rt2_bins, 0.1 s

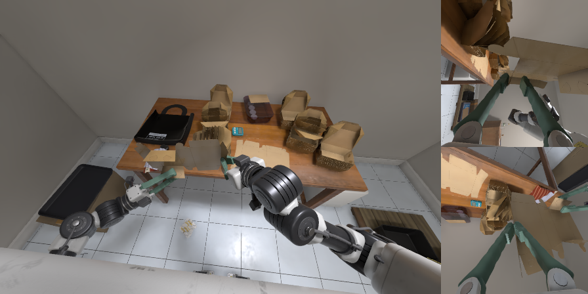R 451 16 318, 63 45 -63, -59 81 -2, 0. L 426 225 225, 65 -76 9, -15 -1 99, 27. Head 6 52. Camera 160 7 768, 62 6 -78, 10 -100 0

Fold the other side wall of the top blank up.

0 129 126 129 124 128 130 255 114 135 126 128 128 128 131 128 128
